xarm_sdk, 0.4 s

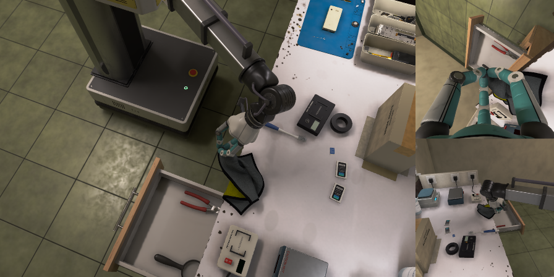R 546 -492 318, -42 -37 -83, 91 -21 -37, 3, tips 0 -5 145, 7 10 145, -11 4 145. Camera 637 -836 1242, -14 35 -93, 93 36 0
arm.set_servo_cartesian([546.0, -492.5, 318.3, -156.0, 24.9, 87.6])
arm.set_gripper_position(19)
arm.move_thumb(0.0, -5.2, 145.5)
arm.move_index(7.0, 9.8, 144.8)
arm.move_middle(-10.7, 3.9, 145.1)

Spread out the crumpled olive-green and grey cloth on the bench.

arm.set_servo_cartesian([453.0, -493.0, 295.4, -161.8, 14.8, 93.1])
arm.set_gripper_position(165)
arm.move_thumb(0.0, 19.2, 127.4)
arm.move_index(-19.9, -11.1, 120.1)
arm.move_middle(21.3, -11.7, 119.2)
